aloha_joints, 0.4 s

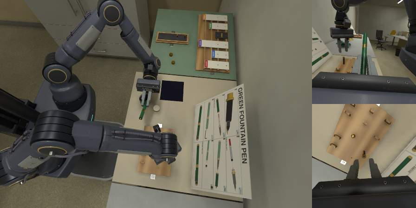R joints -33 59 -33 72 10 59 61, 572 -77 107, 0 0 -100, 80 60 0, 27. L joints 27 52 3 97 57 84 29, 452 130 166, 0 -100 1, -100 0 0, 13. Torso joints 528. Base. Camera 575 -185 895, -9 40 -91, 99 14 -4
[0.477, 0.899, 0.058, 1.690, 1.001, 1.459, 0.512, 0.11, -0.568, 1.038, -0.575, 1.253, 0.172, 1.022, 1.058, 0.25, 0.528, 0.000, 0.000, 0.000]

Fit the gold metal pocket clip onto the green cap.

[0.477, 0.899, 0.058, 1.689, 1.001, 1.459, 0.512, 0.07, -0.550, 1.071, -0.565, 1.258, 0.179, 0.980, 1.053, 0.25, 0.528, 0.000, 0.000, 0.000]
